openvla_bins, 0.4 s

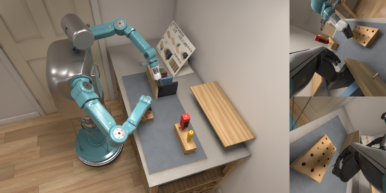R 42 78 1398, 35 60 72, -14 -73 67, 0, tips 17 37 106, 19 53 108, 7 44 68. L 105 -95 1440, 31 53 79, -24 -76 61, 36, tips 15 -22 124, 21 -72 125, 4 -73 125. Base. Camera 1219, 0 -63 -78

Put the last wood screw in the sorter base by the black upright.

126 110 143 115 146 76 1 128 128 128 128 128 128 128 128 128 128 128 128 128 128 128 96 128 128 128 128 128 128 128 128 128 128 128 128
